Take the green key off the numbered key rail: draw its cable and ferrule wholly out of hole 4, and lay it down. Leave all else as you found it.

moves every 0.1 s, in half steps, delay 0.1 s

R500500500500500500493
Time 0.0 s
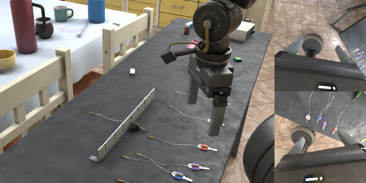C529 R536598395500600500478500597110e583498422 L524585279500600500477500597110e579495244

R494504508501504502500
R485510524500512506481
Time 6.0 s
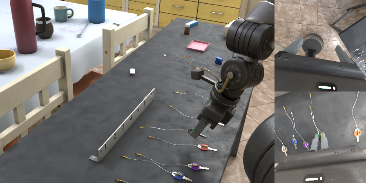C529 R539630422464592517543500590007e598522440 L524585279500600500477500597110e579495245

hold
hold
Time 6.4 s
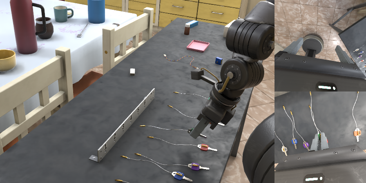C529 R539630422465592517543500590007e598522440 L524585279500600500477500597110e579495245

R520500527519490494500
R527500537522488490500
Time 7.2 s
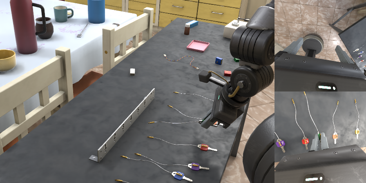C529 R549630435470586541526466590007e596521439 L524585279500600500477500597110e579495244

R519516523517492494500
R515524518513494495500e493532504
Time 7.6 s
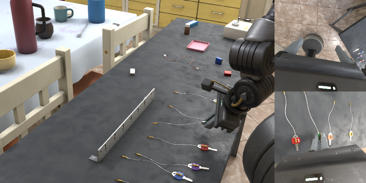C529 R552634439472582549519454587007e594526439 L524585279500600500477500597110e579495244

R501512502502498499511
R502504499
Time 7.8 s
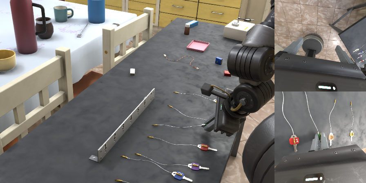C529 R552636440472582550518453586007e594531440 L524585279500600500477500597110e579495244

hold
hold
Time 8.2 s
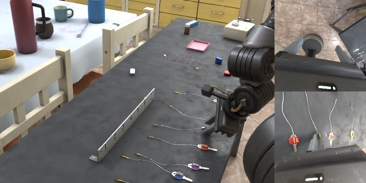C529 R553636440472582550518453586018e594531440 L524585279500600500477500597110e579495244

hold
R499490492501502502503
R497480484501502502505
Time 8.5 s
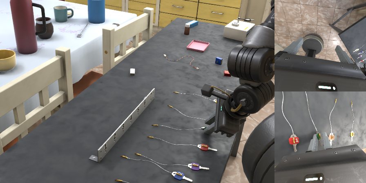C529 R552637440472582550518453586018e594531440 L524585279500600500477500597110e579495244

R495472480
R498466482500500500517
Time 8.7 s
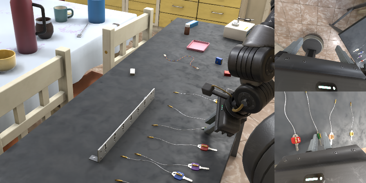C529 R552635438471581551519453586022e594531440 L524585279500600500477500597110e579495244

R502458482
R509448482500500500519
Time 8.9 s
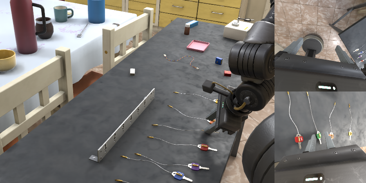C529 R552631436471581551519453586037e592529439 L524585279500600500477500597110e579495244

R511438482
R513432481500500500512
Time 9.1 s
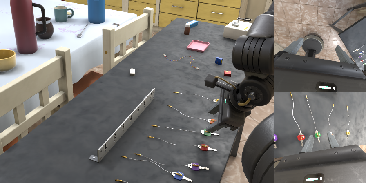C529 R553626434471581551519453586053e591524437 L524585279500600500477500597110e579495244

R511440483
R509456489
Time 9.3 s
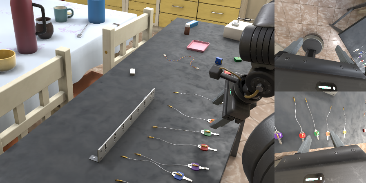C529 R554619432471581550519453586065e591516435 L524585279500600500477500597110e579495244

R502478495
hold
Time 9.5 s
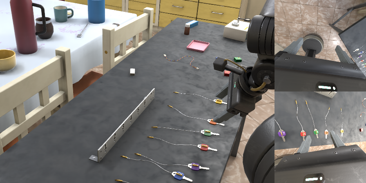C529 R555614431471581550519453586065e591511434 L524585279500600500477500597110e579495244

hold
hold
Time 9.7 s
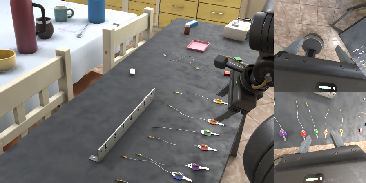C529 R555613431471581550519453586065e591510433 L524585279500600500477500597110e579495244

hold
hold
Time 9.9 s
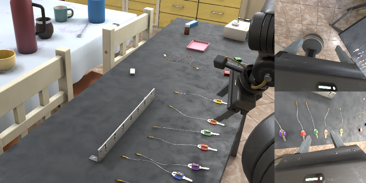C529 R555613431471581550519453586065e591510433 L524585279500600500477500597110e579495244

hold
hold
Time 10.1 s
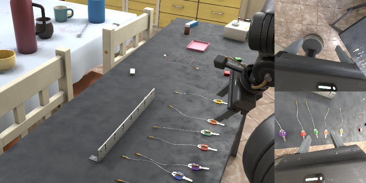C529 R555613431471581551519453586065e591510433 L524585279500600500477500597110e579495244

hold
hold
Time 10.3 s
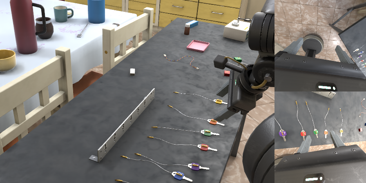C529 R555613431471581551519453586065e591510433 L524585279500600500477500597110e579495244

hold
hold
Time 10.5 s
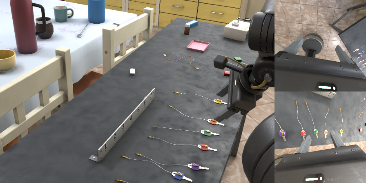C529 R555613431471581551519453586065e591510433 L524585279500600500477500597110e579495244

done
